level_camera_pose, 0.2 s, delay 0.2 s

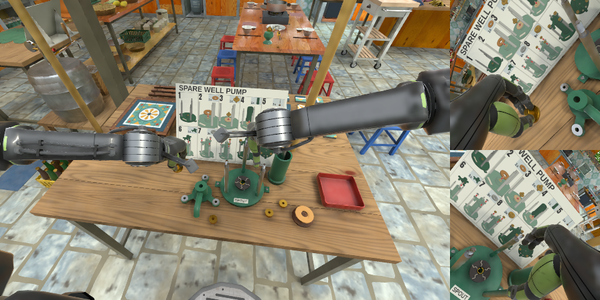R 88 423 379, 7 100 5, -3 -5 100, 74, tips 15 2 124, 24 91 125, 6 91 125, -10 40 66, -21 39 59. L -151 472 367, -16 99 7, -31 1 -95, 5, tips 15 -37 124, 23 -58 125, 6 -57 125, -10 -42 56, -22 -42 51. Base. Camera 628, 0 74 67, 100 0 0
R522606345507600505497495600074t500500500i500500500m500500500r500500500l500500500 L462618342484599507469501405005t500500500i500500500m500500500r500500500l500500500 B500500500

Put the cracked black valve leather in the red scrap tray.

R517616338517598505472500596074l501500500 L463618342484598507469502405000t501486495i499507497m500506497r500501501
